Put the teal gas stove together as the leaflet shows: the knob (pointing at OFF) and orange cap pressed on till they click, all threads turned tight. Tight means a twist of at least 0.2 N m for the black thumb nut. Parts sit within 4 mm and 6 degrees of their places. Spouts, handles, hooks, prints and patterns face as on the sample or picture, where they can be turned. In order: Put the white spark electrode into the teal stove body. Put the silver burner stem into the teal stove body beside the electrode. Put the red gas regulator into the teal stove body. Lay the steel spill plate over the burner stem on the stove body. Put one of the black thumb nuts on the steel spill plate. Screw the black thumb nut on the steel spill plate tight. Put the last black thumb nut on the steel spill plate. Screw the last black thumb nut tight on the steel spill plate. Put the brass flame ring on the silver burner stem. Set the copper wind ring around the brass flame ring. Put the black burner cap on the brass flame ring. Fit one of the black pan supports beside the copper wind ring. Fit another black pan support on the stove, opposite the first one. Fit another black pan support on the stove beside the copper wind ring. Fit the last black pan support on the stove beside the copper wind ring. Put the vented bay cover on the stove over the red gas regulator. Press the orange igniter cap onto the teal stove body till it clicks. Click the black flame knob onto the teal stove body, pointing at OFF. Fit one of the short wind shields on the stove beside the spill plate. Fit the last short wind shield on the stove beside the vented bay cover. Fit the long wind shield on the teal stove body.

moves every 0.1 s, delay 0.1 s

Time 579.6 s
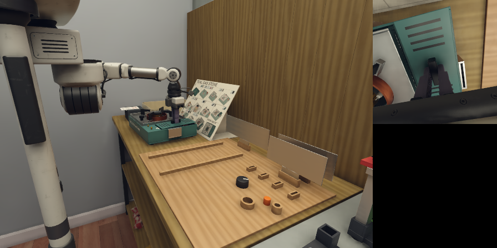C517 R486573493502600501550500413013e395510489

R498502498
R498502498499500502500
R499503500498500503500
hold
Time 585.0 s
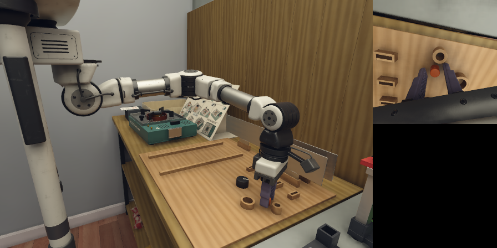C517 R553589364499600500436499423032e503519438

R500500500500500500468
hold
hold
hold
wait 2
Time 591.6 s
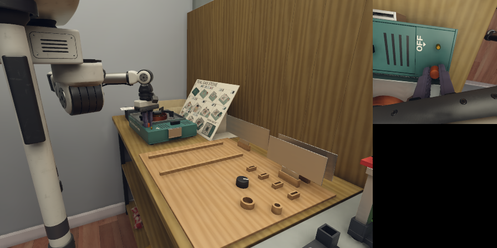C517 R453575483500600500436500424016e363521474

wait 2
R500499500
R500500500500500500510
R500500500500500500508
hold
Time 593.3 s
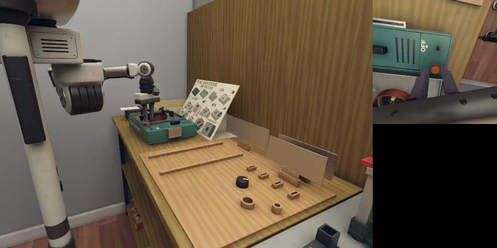C517 R456565480500600500436500424024e366515476

R544502452
R544504451
R544505451
R544505452499500500500
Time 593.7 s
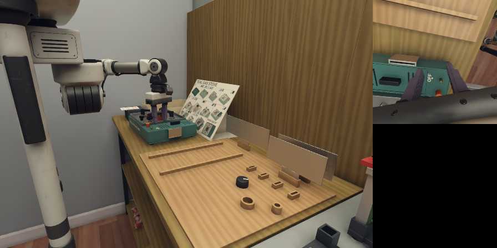C517 R472564462499600501435500424051e386509486

R544505452
R544504452
R544505452
R544505451
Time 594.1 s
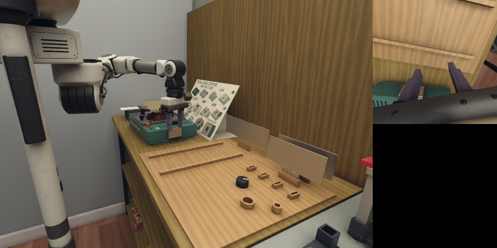C517 R490566442499600501436500424051e415504492

R544505452
R544504452
R543504452
R543505452
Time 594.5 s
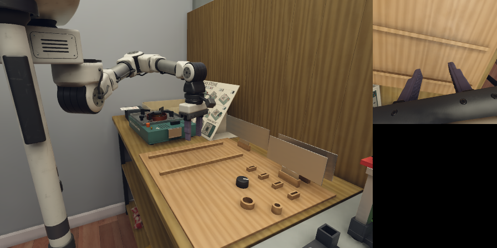C517 R508568423499600501436500424051e446501487

R544505452
R544505453
R544505453
R543506454
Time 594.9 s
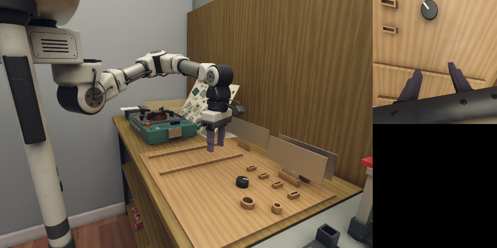C517 R526569403500600501436500423051e471502474

R536513460
R528521470
R516524484
R506522495
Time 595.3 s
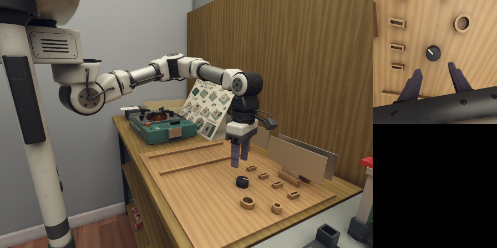C517 R541574386500600500436500424051e489505459

R500513500
hold
hold
hold
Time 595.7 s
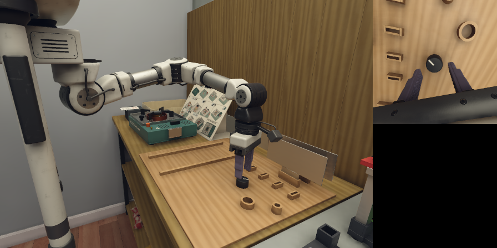C517 R542580385500600500436500423051e491508458

R501505501
R501510501500500501500
R500516501e502513501
R500517500e502513501
R500517500
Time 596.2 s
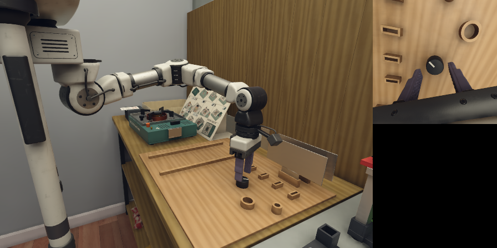C517 R543584385499600500436500424051e491511458

R500513500
R500508500
hold
hold
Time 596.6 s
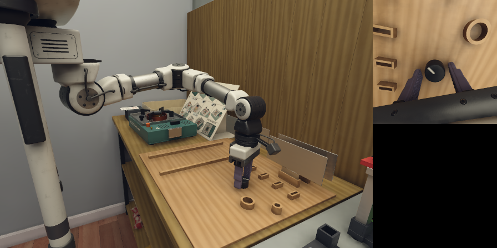C517 R543589385499600500436500423051e492514458

R499500500500500500460
R500500500500500500460
R500500500500500500460
hold
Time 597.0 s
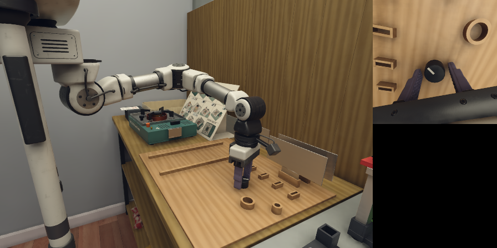C517 R543589385499600500436500423051e492514458

R500500500500501500460
R500500500500500500463
hold
hold
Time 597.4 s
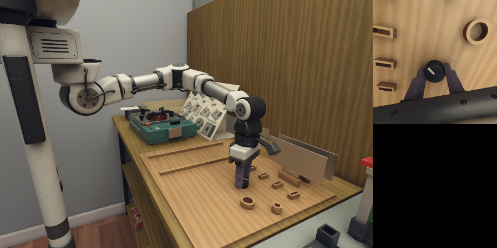C517 R543589385499600500436500424036e492514458

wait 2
R500492500
R498483502
R489475512500498500500
R478474524499494500500
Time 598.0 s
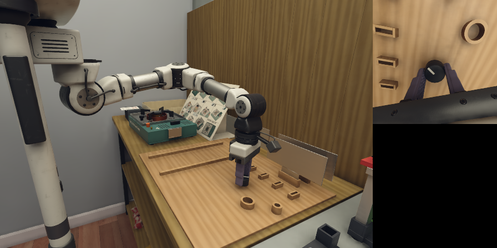C517 R542586385499600500436500423036e491513458

R467478536499491500500
R460484543500490500500
R456488546500489501500
R456488546500489501500
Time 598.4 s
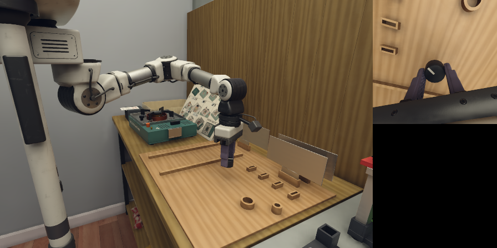C517 R530577398500600499444500417036e477506471

R456488546500489501500
R456489547500488500500
R456489547500488500500
R455489547500489501500
